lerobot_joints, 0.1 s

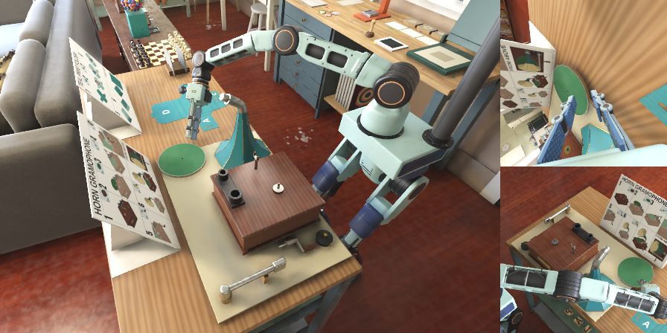R joints 60 77 20 43 25 75 -23, 566 -388 53, 45 55 -70, -46 -53 -71, 36. Torso joints 341. Base. Camera 767 506 794, -32 -62 -72, -90 44 1
{"j1.pos": 60.3, "j2.pos": 77.3, "j3.pos": 20.4, "j4.pos": 43.1, "j5.pos": 24.9, "j6.pos": 74.6, "j7.pos": -22.8, "grip.pos": 26, "t1.pos": 340.8, "forward.pos": 0.0, "left.pos": 0.0, "turn_left.pos": 0.0}

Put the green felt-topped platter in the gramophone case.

{"j1.pos": 60.1, "j2.pos": 78.0, "j3.pos": 20.3, "j4.pos": 42.2, "j5.pos": 24.8, "j6.pos": 74.9, "j7.pos": -22.7, "grip.pos": 26, "t1.pos": 340.9, "forward.pos": -0.1, "left.pos": 0.0, "turn_left.pos": 0.0}
